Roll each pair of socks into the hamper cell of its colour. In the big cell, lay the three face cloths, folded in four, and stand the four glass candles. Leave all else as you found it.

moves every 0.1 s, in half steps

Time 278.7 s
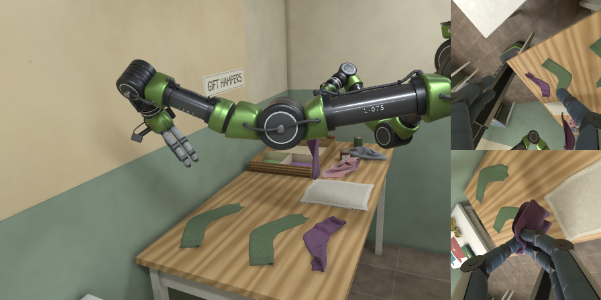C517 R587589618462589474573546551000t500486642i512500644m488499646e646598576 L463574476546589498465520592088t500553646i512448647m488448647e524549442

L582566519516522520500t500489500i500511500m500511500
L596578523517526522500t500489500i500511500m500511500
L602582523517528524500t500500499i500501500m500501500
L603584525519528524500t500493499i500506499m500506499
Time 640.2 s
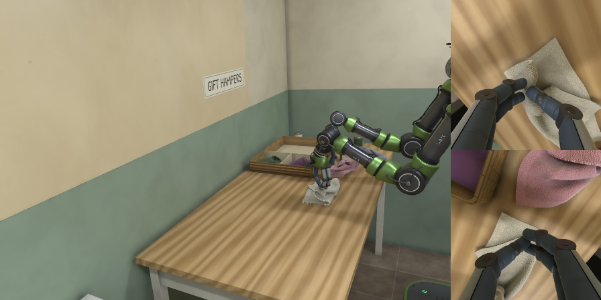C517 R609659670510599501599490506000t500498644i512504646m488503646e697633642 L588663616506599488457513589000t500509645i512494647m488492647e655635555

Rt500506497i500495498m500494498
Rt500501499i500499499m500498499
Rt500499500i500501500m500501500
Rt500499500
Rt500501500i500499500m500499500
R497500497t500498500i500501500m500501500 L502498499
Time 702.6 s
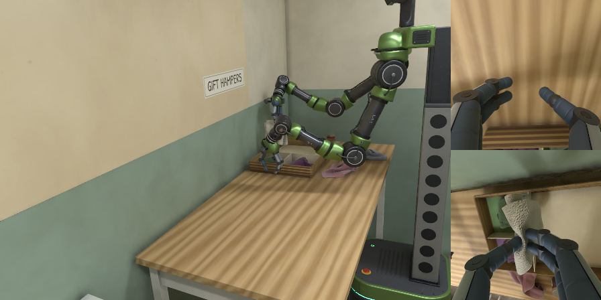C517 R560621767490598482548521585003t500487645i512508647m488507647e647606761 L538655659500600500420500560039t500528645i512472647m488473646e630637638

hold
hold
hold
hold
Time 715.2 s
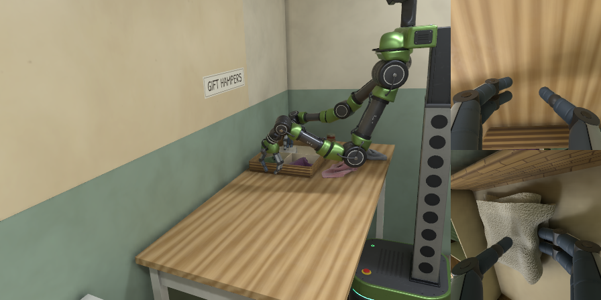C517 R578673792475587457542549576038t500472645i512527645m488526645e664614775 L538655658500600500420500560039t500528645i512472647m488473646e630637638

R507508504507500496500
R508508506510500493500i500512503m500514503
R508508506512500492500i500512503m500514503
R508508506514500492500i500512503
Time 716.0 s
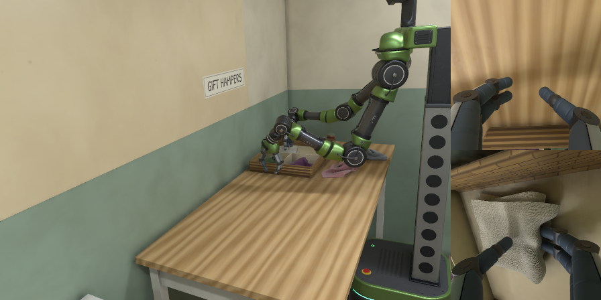C517 R579673794483594470546535582042t500472645i512530648m488530647e665616772 L538655658500600500420500560039t500528645i512472647m488473646e629637638

R508506506512500492500m500509502
R508504508512500492500i500507501
R508504508512500492500i500506501m500507501
R508502506512500492500i500505500m500506501
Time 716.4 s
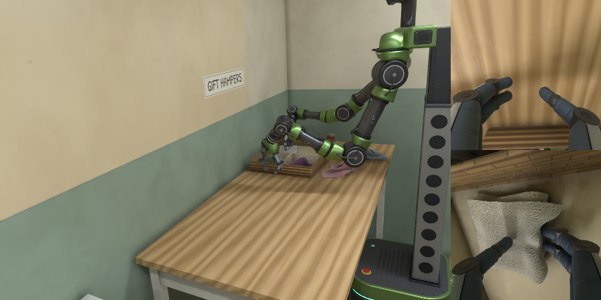C517 R580673795487596477547526584043t500472645i512532648m488532648e664617771 L538655658500600500420500560039t500528645i512472647m488473646e629637638

R508500506512500492500i500503500m500505501
R507494504i500502500m500503501
R505488503i500499500m500502500
R504478501m500499500
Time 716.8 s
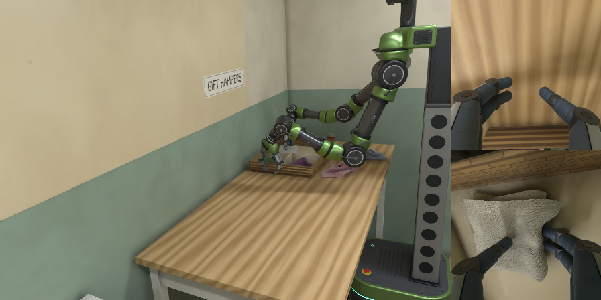C517 R581672796490598482548521585045t500472645i512533648m488534649e664618770 L538655658500600500420500560039t500528645i512472647m488473646e629637638

R502468499502500499500i500496499m500496499
R501456498i500495499m500494498
R501444498m500494498
R505434496
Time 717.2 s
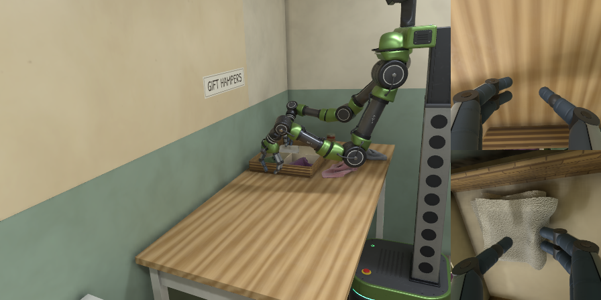C517 R581665796490598482548520586040t500472645i512529647m488529647e664618770 L538655658500600500420500560039t500528645i512472647m488473646e630637638

R509426495
R514420490
R517420487
R520428482
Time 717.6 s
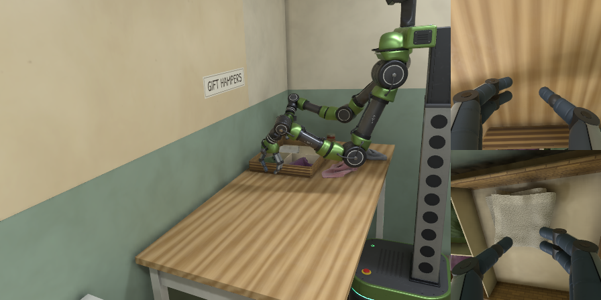C517 R582653795490598482548520586039t500472645i512528647m488528646e665618769 L538655658500600500420500560039t500528645i512472647m488473646e630637638

R520440482
R515460486
hold
hold
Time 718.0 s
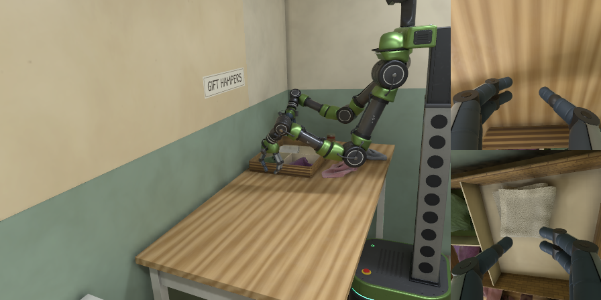C517 R584647793490598482548520586039t500472645i512528647m488528646e666619768 L538655658500600500420500560039t500528645i512472647m488473646e630637638

hold
hold
R504506505497500503500
R505514511493500504500
R508526521488500508500
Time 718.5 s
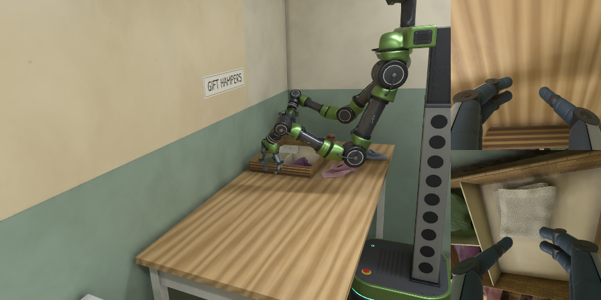C517 R585648794489597480547523585039t500472645i512528647m488528646e666619769 L538655658500600500420500560039t500528645i512472647m488473646e630637638

R508536529484500509500
R508542535480500512500
R508544537479500512500
R508544537479500512500
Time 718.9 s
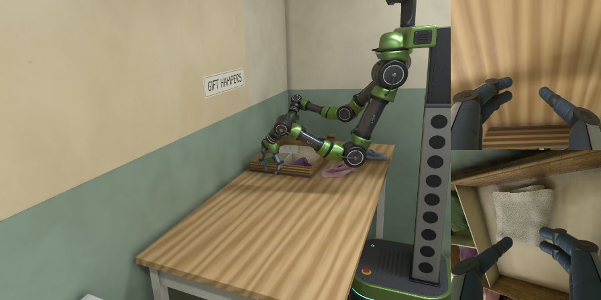C517 R585655799483594470545535582039t500472645i512528647m488528646e668618773 L538655658500600500420500560039t500528645i512472647m488473646e630637638

R508544535480500512500
R508548527486500508500
R506552515491500507500
R504554507
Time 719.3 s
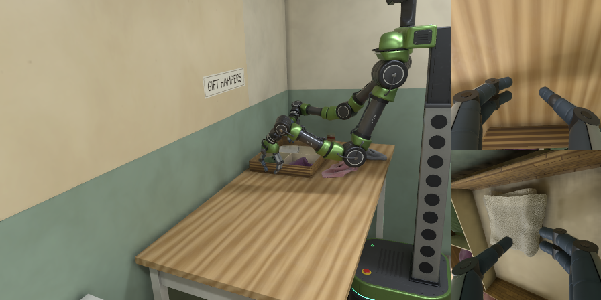C517 R586663803479590462543543579039t500472645i512528647m488528646e668616778 L538655658500600500420500560039t500528645i512472647m488473646e630637638

R502556501
R501554498500500500500
R498548492
R492532479
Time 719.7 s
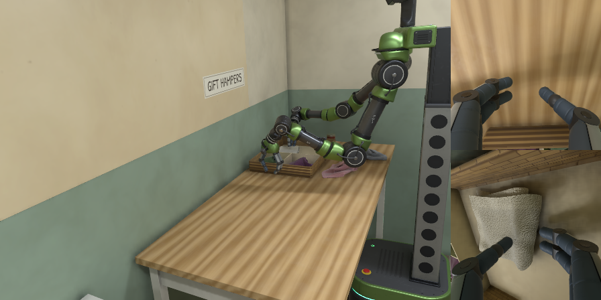C517 R586671802479590462543544579039t500472645i512528647m488528646e667614778 L538655658500600500420500560039t500528645i512472647m488473646e630637638

R484516465
R479506454
R476500451
R479498454
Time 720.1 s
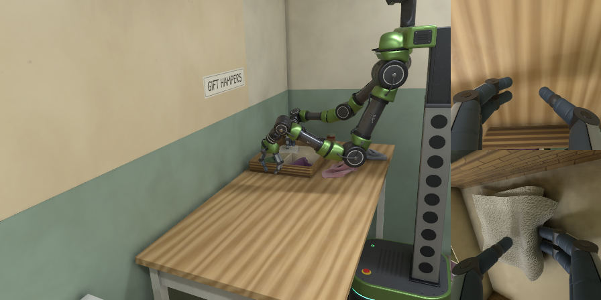C517 R582673796479590462543543579039t500472645i512528647m488528646e666616775 L538655658500600500420500560039t500528645i512472647m488473646e630637638

R483498463
hold
hold
hold
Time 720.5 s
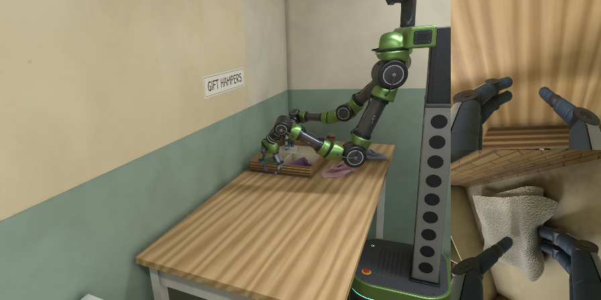C517 R580673792479590462543543579039t500472645i512528647m488528646e666617773 L538655658500600500420500560039t500528645i512472647m488473646e630637638

R501498498
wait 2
R505490503
R508480508
R509460510
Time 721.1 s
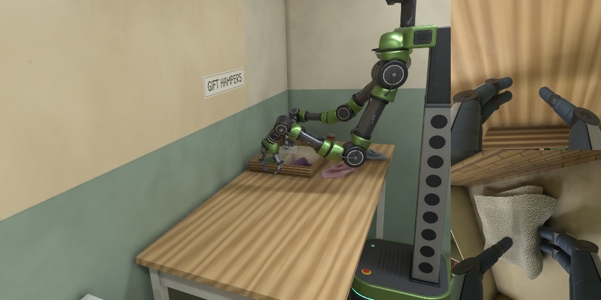C517 R581671793479590462543543579039t500472645i512528647m488528646e666617773 L538655658500600500420500560039t500528645i512472647m488473646e630637638

R508442508
R507432502502500499500
R505428495507500496500
R504426486512500492500
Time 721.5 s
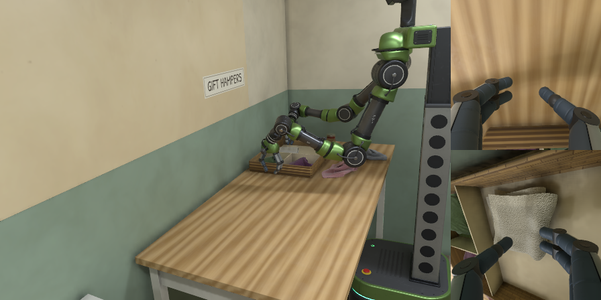C517 R582661794480591464544541580039t500472645i512528647m488528646e667618772 L538655658500600500420500560039t500528645i512472647m488473646e630637638

R505426480518500491500
R504426476520500490500
R505428474520500488500
R504438478518502489500
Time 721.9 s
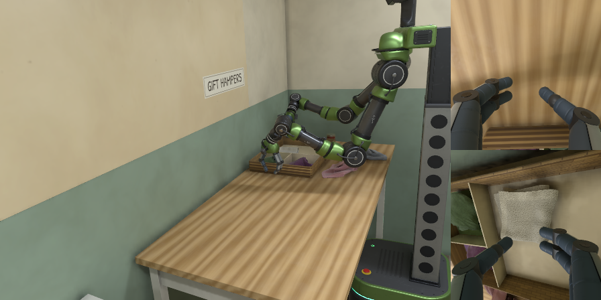C517 R582649790485595474546530584039t500472645i512528647m488528646e667620769 L538655658500600500420500560039t500528645i512472647m488473646e630637638

R503450482514502492500
R503468489
hold
hold
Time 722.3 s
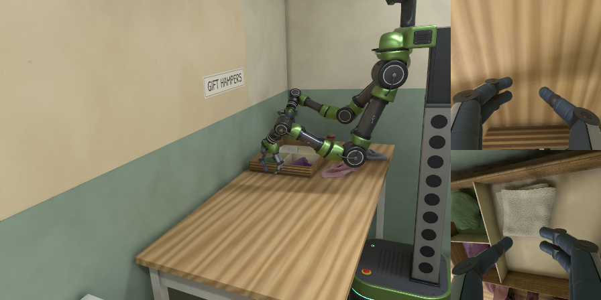C517 R582645789488597479548524584039t500472645i512528647m488528646e665620767 L538655658500600500420500560039t500528645i512472647m488473646e630637638

hold
hold
R504494499502502499500 L510488514500504500500
R508492500502504499500 L518476528500510500500
R515486500502506499500 L529458552500518500500
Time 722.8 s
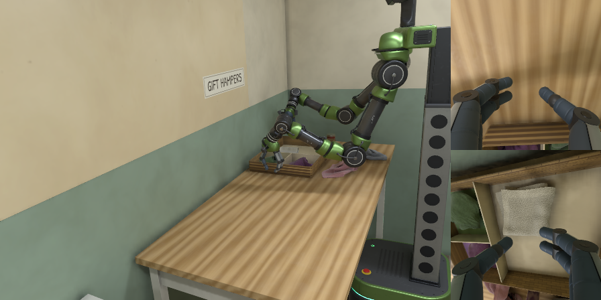C517 R583644789488597480549524584039t500472645i512528647m488528646e666620767 L540653661500600500422500563039t500528645i512472647m488473646e630637638

R518482499502510499500 L538444568500524500500
R521478500501512498500 L544438581500526500500
R521478500501512498500 L548438588500528500500
R523478500501512498500 L549444594502526499500
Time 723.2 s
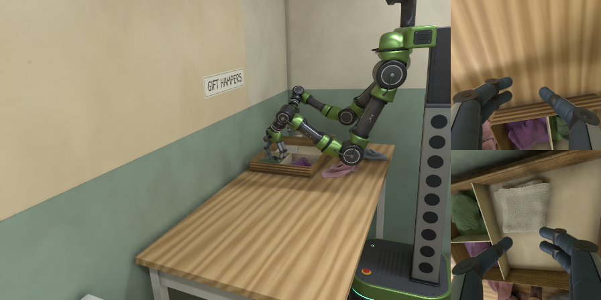C517 R586641789488597481554522581039t500472645i512528647m488528646e667622766 L546644673500600500432500573039t500528645i512472647m488473646e628636642

R525478501502512499500 L550452598502524499500
R526480505502514499500 L551464602502526499500
R529482506502514499500 L554476603500530500500
R527486509501514498500 L554484605500532500500
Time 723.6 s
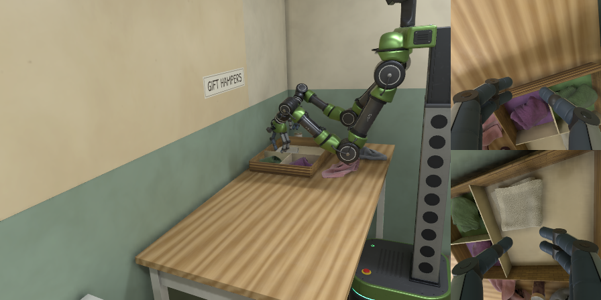C517 R590638790487598483560521577039t500472645i512528647m488528646e670624766 L554638690500600500444500583039t500528645i512472647m488473646e628635648

R528488511501512498500 L553488608500530500500
R526490511501512498500 L553490608502530499500
R529492513502512499500 L551492608502528499500
R529494515502514499500 L553494608502528499500
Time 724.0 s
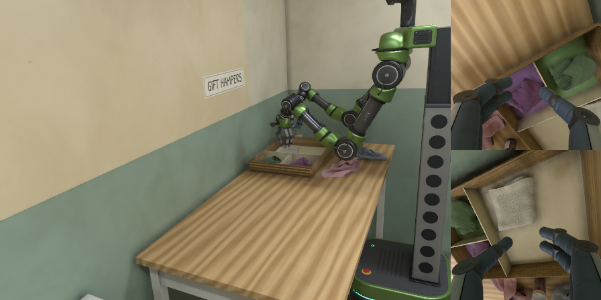C517 R594637792487598485565520573039t500472645i512528647m488528646e673625765 L563637707500600500458500591039t500528645i512472647m488473646e629634654

R532496516502514499500 L553496608500528500500
R532496516501514498500 L553496608500528500500
R532496516501512498500 L551496606500528500500
R532496516501512498500 L551496606502526499500
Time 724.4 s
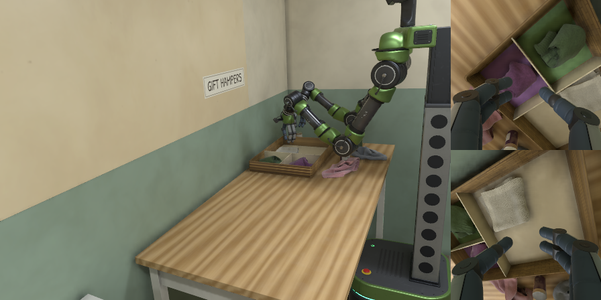C517 R598636795486598487571519568039t500472645i512528647m488528646e676627765 L571637724500600499472501596039t500528645i512472647m488473646e629632662

R532496518502512499500 L551496606502526499500
R532494516502514499500 L553496608502526499500
R532494516502514499500 L553494608502528499500
R532496516500514500500 L553494608502528499500
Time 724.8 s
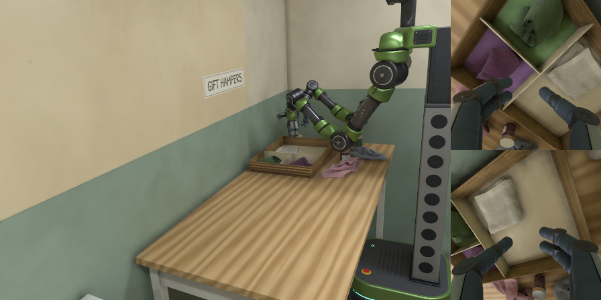C517 R603636798486598489576518563039t500472645i512528647m488528646e679629765 L579636741500600500487500599039t500528645i512472647m488473646e630629670

R532496516502512499500 L550496604502526499500
R527496513501510498500 L544496590500522500500
R522496511501508498500 L536496571501518502500
R514496506 L525496543
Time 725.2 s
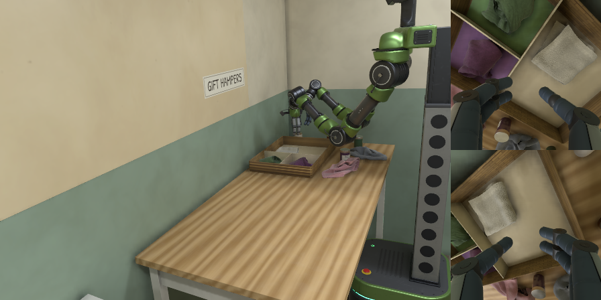C517 R607635800486599490579517558039t500472645i512528647m488528646e681630765 L586636756500600499499501600039t500528645i512472647m488473646e630625678

R507498502500504500500 L512498521502506499500
hold
hold
hold
hold
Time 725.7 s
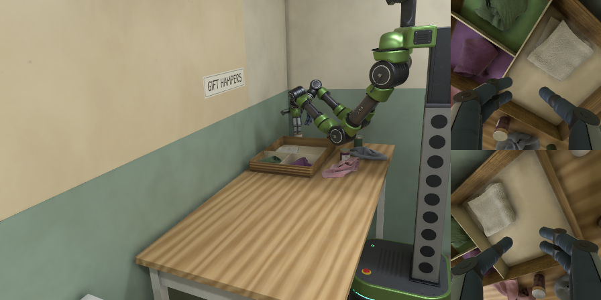C517 R608635801486598490580517557039t500472645i512528647m488528646e682630765 L587636758500600500500500600039t500528645i512472647m488473646e631624680

hold
R501498496 L501498496
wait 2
R501496496 L501498496 B499501500
B494506500
B487514500
